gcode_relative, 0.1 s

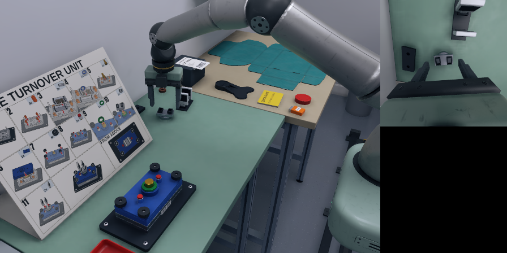R 697 -29 912, -1 0 -100, -94 -34 1, 74. Base. Camera 157 808 1467, 39 -74 -54, -88 -48 1

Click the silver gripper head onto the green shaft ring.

G91 G1 X0.0 Y0.0 Z-8.0
